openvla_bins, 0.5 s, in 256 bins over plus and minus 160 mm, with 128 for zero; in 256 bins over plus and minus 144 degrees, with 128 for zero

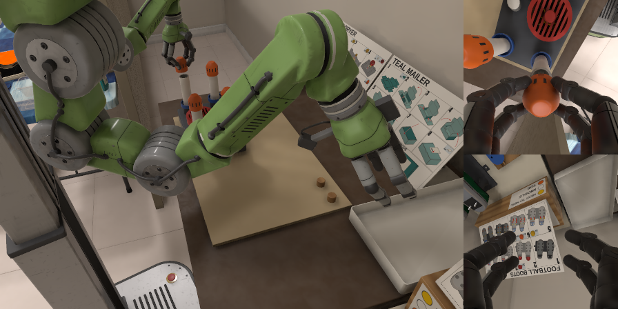R 248 34 544, 61 67 43, 18 -64 75, 60, tips 18 -38 147, 18 38 147, -18 38 147, -18 -38 147. L -186 -333 1283, 6 76 65, -77 44 -45, 22, tips 19 19 145, 18 -19 145, -18 -19 145, -18 21 145. Base. Camera 839, -6 -76 -65

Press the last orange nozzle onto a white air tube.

128 131 131 128 128 128 122 128 128 128 128 128 128 128 128 128 128 128 128 128 132 131 128 128 128 15 128 128 128 128 128 128 128 128 128 128 128 128 128 128 128
